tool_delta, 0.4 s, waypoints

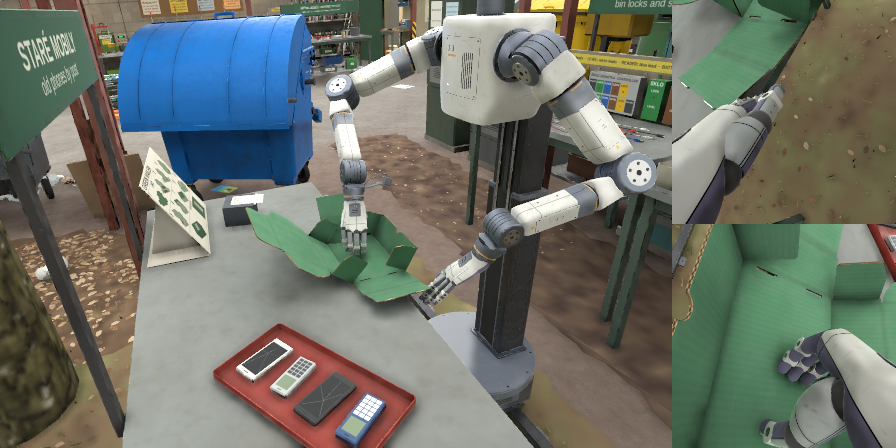R 36 675 1207, 1 97 22, -4 22 -97, 52, tips 15 14 125, 21 80 125, 4 80 125, -13 81 122, -28 83 109. L 287 697 934, 16 99 -3, 97 -16 -16, 27, tips 55 -104 74, 26 -141 100, 5 -152 103, -17 -142 101, -39 -120 88. Base. Camera 1499, -3 45 89, 100 6 0

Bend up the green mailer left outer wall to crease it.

R501497507503500500502t500499500i501504500m500500500r500500500l500500500 L477481423500495530501t500500500i500497496m499498498r500497496l499498496 B500500500
